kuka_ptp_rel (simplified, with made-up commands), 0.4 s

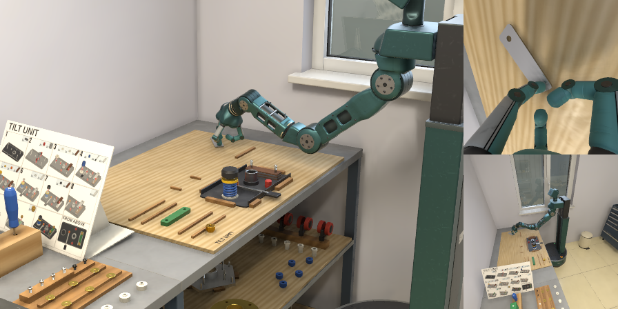R joints 2 43 75 -19 -59 -152, 732 -54 809, 39 -3 -92, -83 43 -36, 10, tips 0 0 153, 17 10 113, -17 10 113. Torso joints 495. Base. Camera -613 2077 1629, 49 -81 -33, -85 -52 0

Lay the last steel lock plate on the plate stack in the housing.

PTP_REL {A1 -0.10, A2 -4.34, A3 11.08, A4 1.52, A5 -10.23, A6 -3.33}
GRIP(11.1)
